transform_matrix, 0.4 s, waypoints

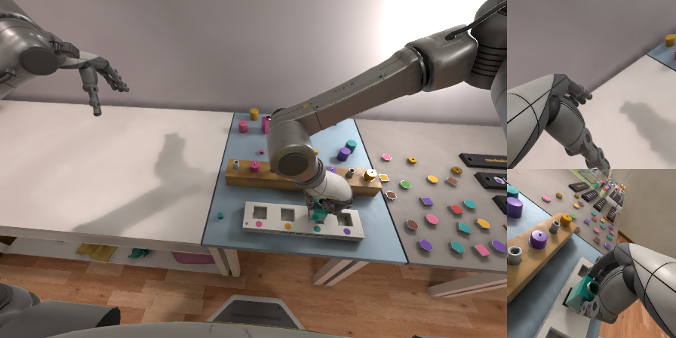R 395 -146 89, 0 -1 -100, -1 -100 1, 31, tips 14 25 134, 26 72 135, 7 72 135, -11 46 60. L 608 441 234, 0 0 -100, -100 0 0, 104, tips 9 10 133, 25 -112 135, 6 -113 135, -11 -113 131. Base. Camera 132 8 538, 64 5 -77, 7 -100 0
right matrix: 1.000 -0.014 -0.001 0.395 -0.014 -1.000 -0.005 -0.146 -0.001 0.005 -1.000 0.089; gripper: 0.031; thumb: 0.014 0.025 0.134; index: 0.026 0.072 0.135; middle: 0.007 0.072 0.135; ring: -0.011 0.046 0.060
left matrix: 0.001 -1.000 -0.003 0.608 -1.000 -0.001 -0.001 0.441 0.001 0.003 -1.000 0.234; gripper: 0.104; thumb: 0.009 0.010 0.133; index: 0.025 -0.112 0.135; middle: 0.006 -0.113 0.135; ring: -0.011 -0.113 0.131
base: 0.000 0.000 0.000

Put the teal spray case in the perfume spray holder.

right matrix: 1.000 -0.012 -0.004 0.394 -0.012 -1.000 -0.003 -0.147 -0.004 0.003 -1.000 0.086; gripper: 0.016; thumb: 0.016 0.047 0.128; index: 0.024 0.062 0.132; middle: 0.006 0.062 0.131
left matrix: 0.001 -1.000 -0.002 0.608 -1.000 -0.001 0.000 0.441 0.000 0.002 -1.000 0.234
